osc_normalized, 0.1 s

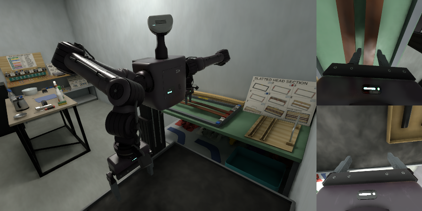R 387 -476 1042, 0 0 -100, 0 -100 0, 110. L -99 439 874, -1 0 -100, 0 -100 0, 48. Base. Camera 708 -633 1441, -69 60 -40, 68 72 -9

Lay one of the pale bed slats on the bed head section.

[0.000, 0.000, 0.000, 0.000, 0.000, 0.000, -1.00, -0.002, 0.050, 0.013, -0.001, 0.003, 0.000, 0.19, 0.000, 0.000, 0.000]
